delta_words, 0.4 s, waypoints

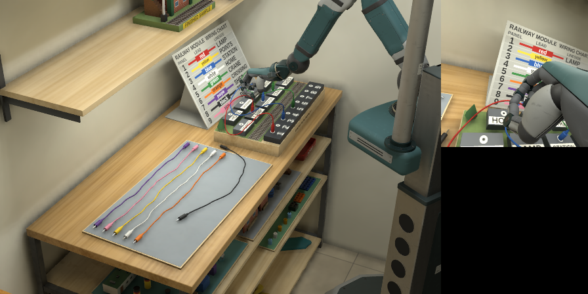R 93 1108 2164, -43 90 -7, -59 -22 78, 0, tips 18 40 106, 20 51 108, 7 43 72. Base. Camera 2102, 0 52 85, 100 0 0

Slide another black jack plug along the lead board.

R left 20 down 4 near 47 tipnear 2 ccw 3 tipleft 1 open 1t500493501i498509500m500500501 B500500500
